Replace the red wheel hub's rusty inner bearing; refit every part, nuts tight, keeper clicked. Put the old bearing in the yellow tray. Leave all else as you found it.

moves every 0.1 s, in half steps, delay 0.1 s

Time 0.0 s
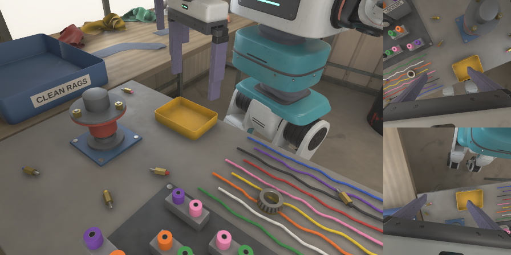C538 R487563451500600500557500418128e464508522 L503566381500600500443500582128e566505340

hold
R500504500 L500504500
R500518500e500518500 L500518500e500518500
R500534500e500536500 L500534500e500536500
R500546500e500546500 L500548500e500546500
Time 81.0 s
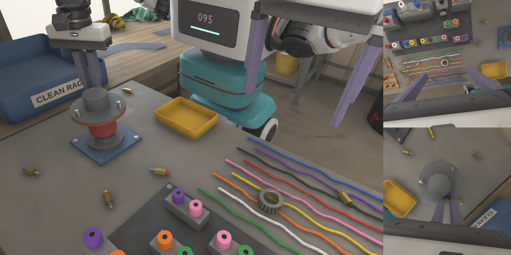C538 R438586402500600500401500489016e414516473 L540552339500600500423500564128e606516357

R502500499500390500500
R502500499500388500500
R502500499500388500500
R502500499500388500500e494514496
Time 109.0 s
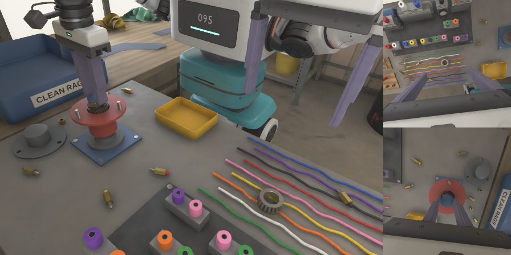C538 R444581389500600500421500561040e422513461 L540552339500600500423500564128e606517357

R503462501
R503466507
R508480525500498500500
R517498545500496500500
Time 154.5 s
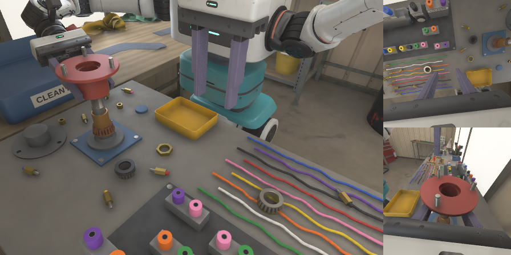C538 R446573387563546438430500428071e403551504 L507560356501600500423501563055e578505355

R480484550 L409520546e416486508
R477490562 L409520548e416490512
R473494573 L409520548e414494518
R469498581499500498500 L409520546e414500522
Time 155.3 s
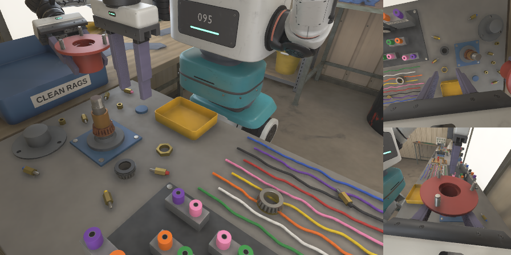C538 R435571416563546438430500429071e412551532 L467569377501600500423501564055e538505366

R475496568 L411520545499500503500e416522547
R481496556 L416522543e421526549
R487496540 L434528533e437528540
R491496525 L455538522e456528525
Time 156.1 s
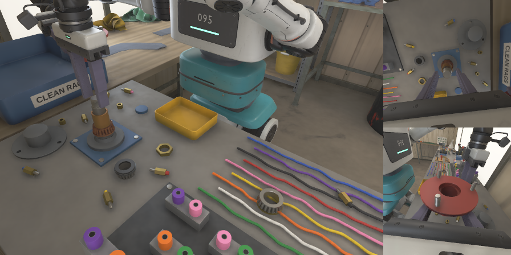C538 R429572432563546438430500429071e418550542 L444589389501600500423500563055e517517376

L502542499
L502528499
L502514499
hold
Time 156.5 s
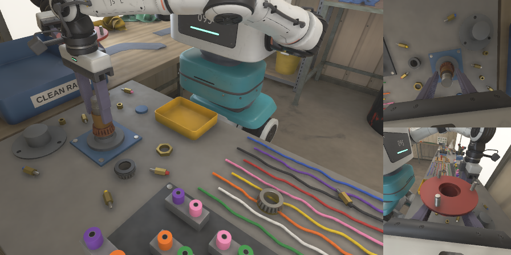C538 R429572432563546438430500429071e418550542 L444596389500600500423500564055e517520375

hold
L501498502500500500460
L501498502500500500460
L501498502500500500460
L502498499500500500460
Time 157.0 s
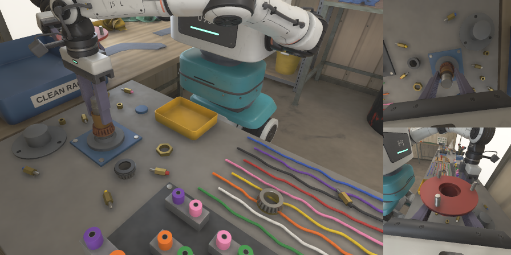C538 R429572432563546438430500429071e418550542 L444596389500600500423500563040e517520375

R501492502497500497500 L502498499500500500490
L502498499500500500490
R501492502499500498500 L501498502500500500490
hold
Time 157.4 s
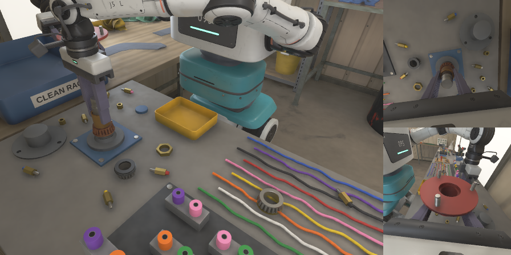C538 R429572432564545438430501429071e418550542 L444596389501600500423500563040e517520375

hold
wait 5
R503490501 L503498501
hold
hold
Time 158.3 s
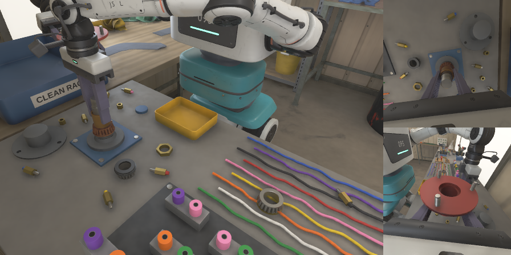C538 R429572432564545438430501429071e418550542 L444596389501600500423500564040e517520375

L502498499
hold
L502494499
L503482501
L503466501
L502440499
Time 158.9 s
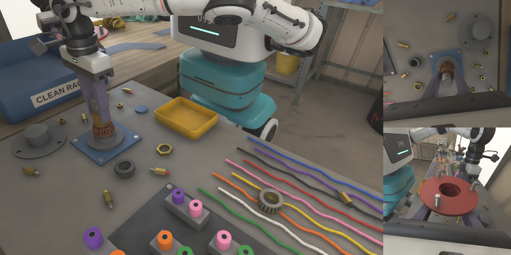C538 R429572432564545438430501429071e418550542 L444594389501600500423500564040e517518375

L500416500e506466519
L501408502e507462525
L505416502
L518444497
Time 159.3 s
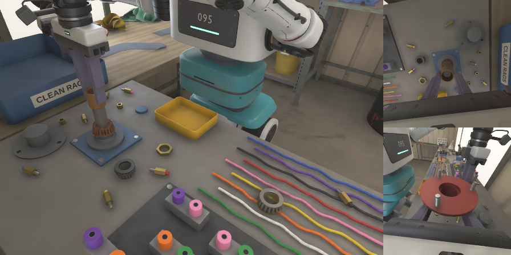C538 R429572432564545438430501429071e418549542 L444576389500600500423500563040e519512379

L534474492
L556506484
L576528480e572482445
L590538476e581486441
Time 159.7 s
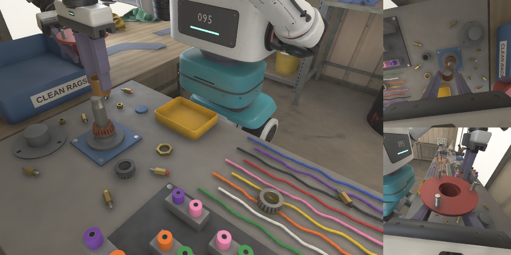C538 R429572432564545438430501429071e418550542 L453573386500600500423500564040e529507371

L596542476e585494444
L596544476e584500448
L596542476e585504455
L598542475e586508461
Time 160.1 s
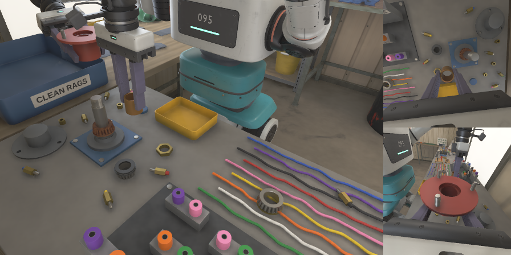C538 R429572432564545438430501429071e418549542 L476584380500600500423500563040e548507359

L598544475e586512467
L596544476e586516472
L592546476e583520475
L573554482e561522480
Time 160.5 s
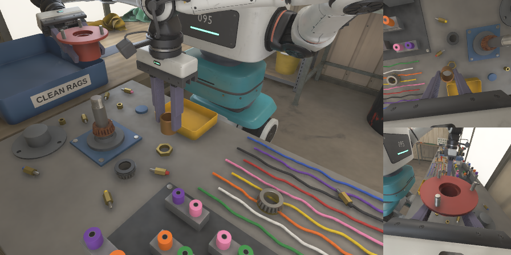C538 R429572432564545438430501429071e418550542 L494593374500600500423500563040e567511352

L549564488
L525564493
L508556499500500500500
L501542502
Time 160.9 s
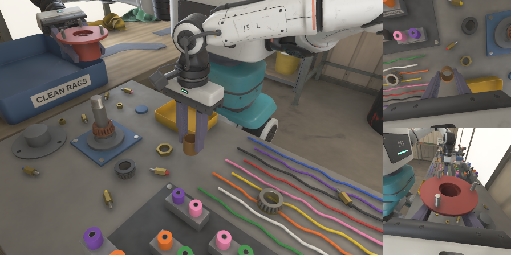C538 R429572432564545438430501429071e418550542 L503608372500600500423500563040e570516349

L501528502
L502514499
L502504499500500500514
hold
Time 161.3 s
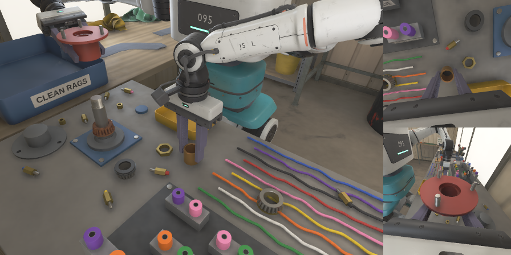C538 R429572432564545438430501429071e418550542 L503612372500600500423500564040e569518348

hold
hold
hold
hold
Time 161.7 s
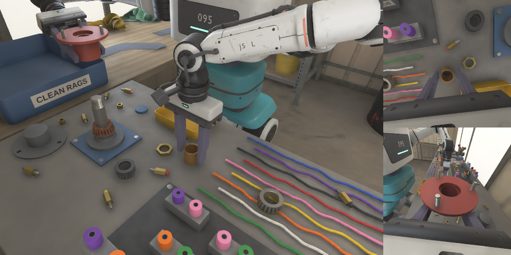C538 R429572432564545438430501429071e418550542 L503612372500600500423500564054e569518348

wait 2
L501484502
L501466502
L498440501498502501500e514472512
L494420502498508501500e513466516
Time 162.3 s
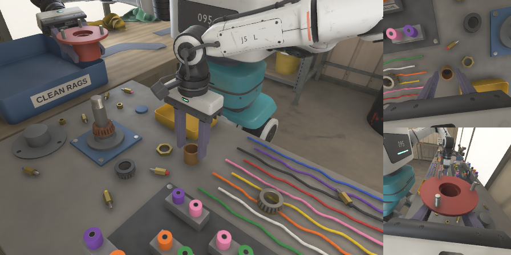C538 R429572432564545438430501429071e418549542 L502602372500600499424500565054e571515349

L483408505500526500500e501468517
L467408510500544500518e481474517
L448420516500564500500e458482514
L436436519500580500500e439490511
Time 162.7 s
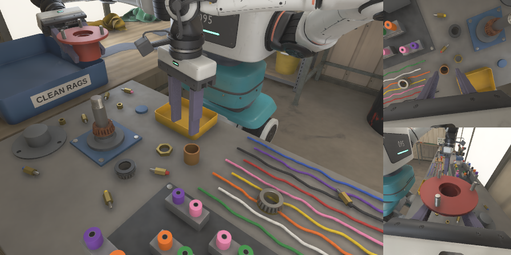C538 R429572432564545438430501429071e418550542 L495585374499600500447500585054e568509353

L430452519500588500500e430500509
L430464519500590500500e428506509
L430472519500590500500e428510514
L430474519498590501500e429510517
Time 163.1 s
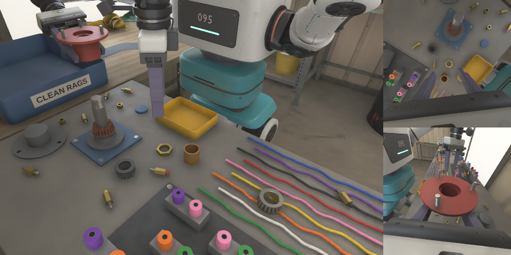C538 R429572432564545438430501429071e418550542 L480576379500600500511500599072e552510356

L431476521498590501500e430512519
L431478521499588503500e430514524
L430482519499588503500e431516527
L430486519500590500500e432516534
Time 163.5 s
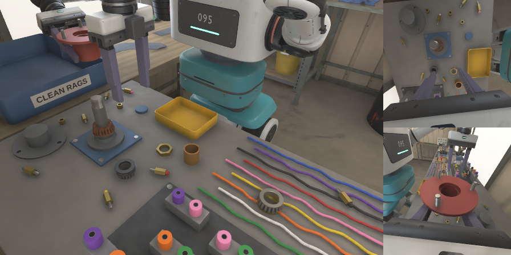C538 R429572432564545438430501429071e418550542 L463571384500600500576500565072e536513361

L430494519500590500500e432518538
L432506519499588503500e436522538
L435524517499582503500
L445544515499572503500
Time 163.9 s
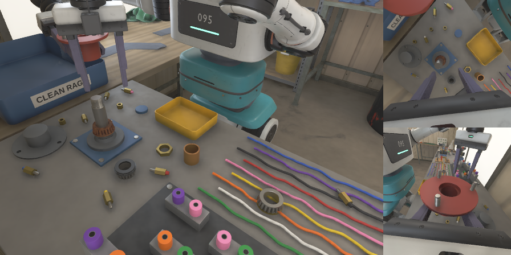C538 R429572432564545438430501429071e418550542 L449573388501600500599499513072e521519370

L464570511499548503500
L481588506499526503500
L492598501e496542485
L499596498e499538483
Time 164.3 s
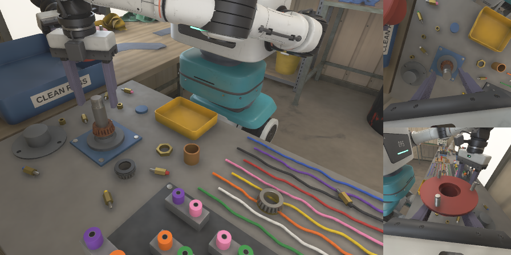C538 R429572432564545438430501429071e418550542 L444594389500600500599500489072e517529370

L502580499e500536485
L503560501e498530490
L501542502e498518496
L502528499500500500460
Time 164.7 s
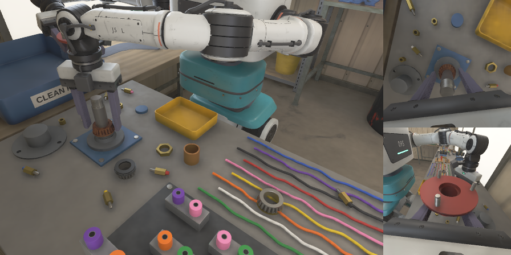C538 R429572432564545438430501429071e418550542 L444606389500600500599500489072e516535368

L500514500500502500460
L501504502500500500460
L503498501
L503498501500500500460
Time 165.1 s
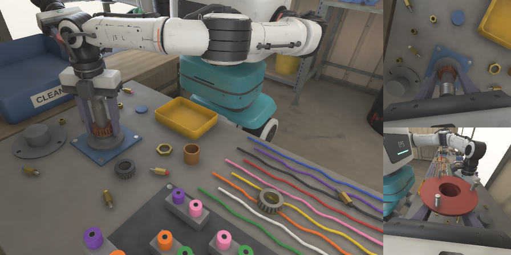C538 R429572432564545438430501429071e418550542 L444608389500600500599500489056e516536368

L500498500501500502490
L500498500501500502490
L500498500500502500490
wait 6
L500494500500476500500
L500490500500446500500
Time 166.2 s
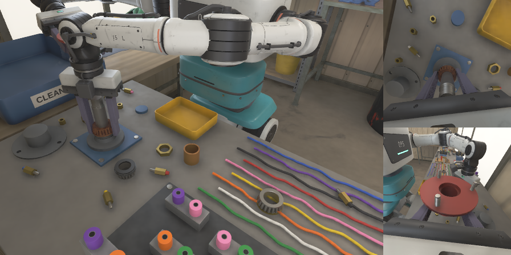C538 R429572432564545438430501429071e418550542 L444608389500600500600500495056e516536368

L500484500499420503500
L500480500499404503500e503478503
L500478500500398500500e501472508
L500478500500398500500e501474508
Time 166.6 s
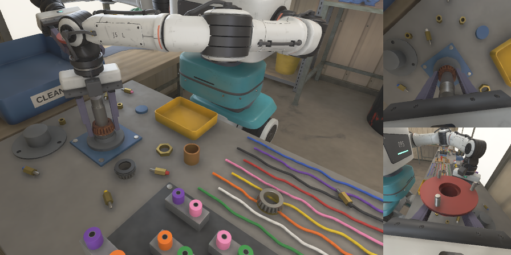C538 R429572432564545438430501429071e418550542 L444606389500600500582500558056e516533369

L500478500501398502500
L501478502501396502500
L503478501500396500500e501476508
L503478501500396500500
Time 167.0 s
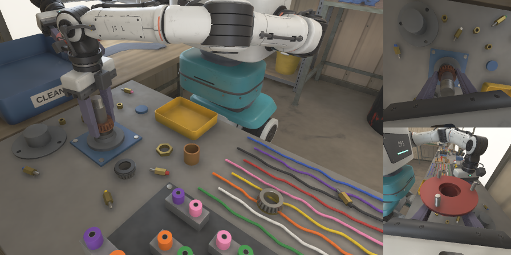C538 R429572432564545438430501429071e418550542 L444604389500600500519500598056e517529370

L503470501500396500500
L501470502500398500500e502478510
L501472502500402500500e502478510
L503478501500408500500e502478510
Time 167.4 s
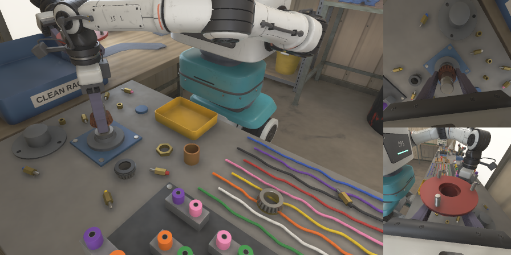C538 R429572432564545438430501429071e418549542 L444599389500600500446500584056e517525372

L503486501500426500500e503482507
L503484501500444500500e502486506
L503476501500470500500e502486506
L503462501500490500500e503484507
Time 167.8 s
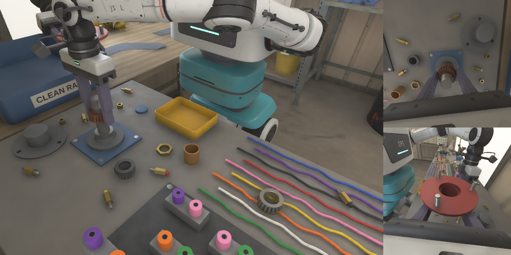C538 R429572432564545438430501429071e418549542 L444596389500600500416500554056e517522373

L501438502e507476510
L503418501e506468515
L506416504e509468516
L514432507e513472510
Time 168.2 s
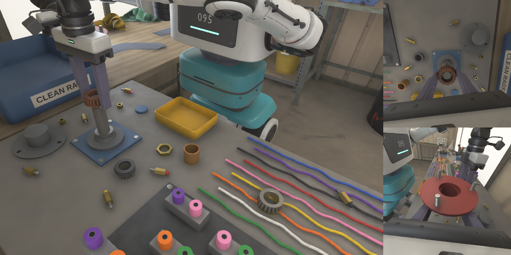C538 R429572432564545438430501429071e418549542 L444581389500600500416500554056e519516376

L532466513502502499500e525476492
L552492519502504499500e539478474
L573514527502504499500e551480463
L588524536504506498500e558484458
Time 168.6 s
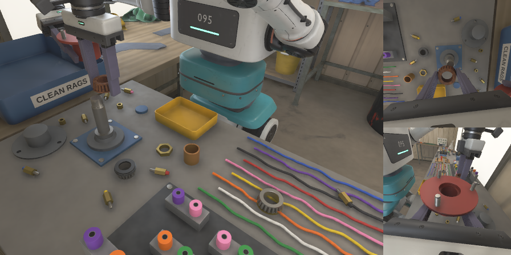C538 R429572432564545438430501429071e418550542 L457579394500600501417499556056e527510371

L594528542505506496500e558486462
L596528541505506496500e556490467
L598528541505506496500e554492473
L596528541503506497500e551494476
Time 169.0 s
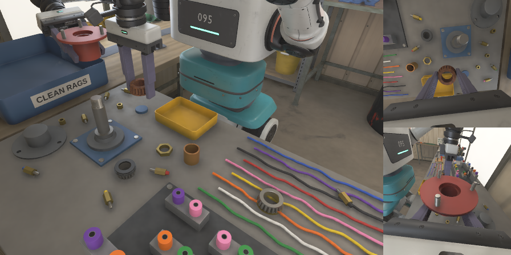C538 R429572432564545438430501429071e418550542 L478585403502600503420500560056e539508363

L594530540503506497500e543496479
L588534538505504496500e538500482
L569548529503504497500e522508484
L545558520e502516488
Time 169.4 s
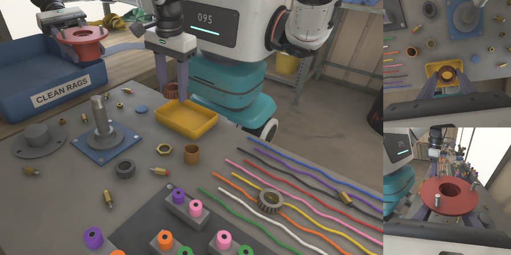C538 R429572432564545438430501429071e418550542 L495595409504600504422500563056e547508359

L522552510502502499500e491518493
L508538503502500499500e489514496
L502518499e493508499
Le497504499
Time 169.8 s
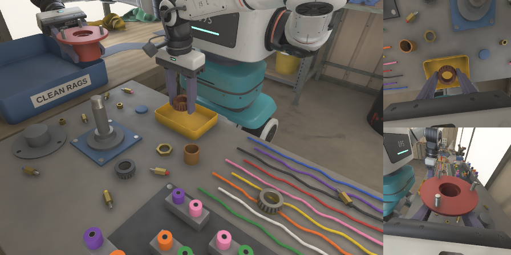C538 R429572432564545438430501429071e418550542 L496602410504600505422500563056e546511358

hold
hold
hold
L501512502
L501528502
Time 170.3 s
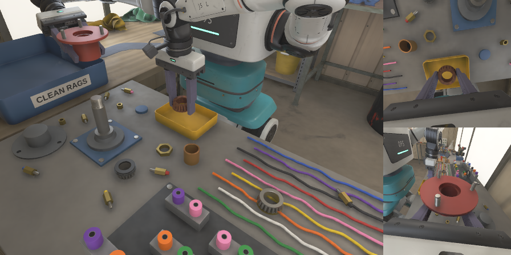C538 R429572432564545438430501429071e418549542 L496603410504600505422500562056e545511358

L502538499e486516497
L502540499e485514500
L503534501e484512503
L501524502e487510501
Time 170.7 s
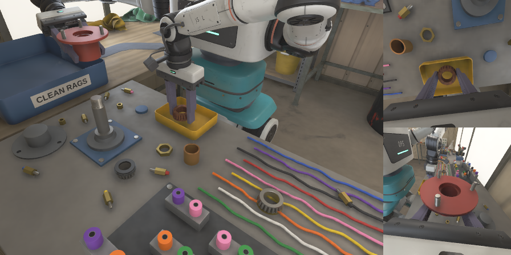C538 R429572432564545438430501429071e418550542 L496612410504600505422500563056e542514357

L500512500e494506501
L502510499500500500515e499502498
hold
hold
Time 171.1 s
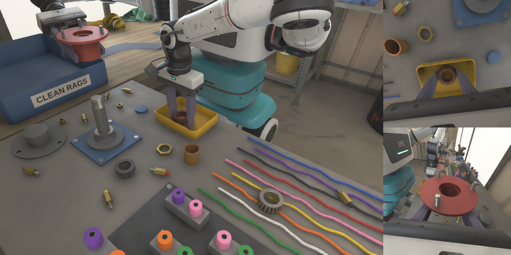C538 R429572432564545438430501429071e418550542 L496615410504600505422500563056e541516357

hold
hold
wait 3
L500486500
L500470500
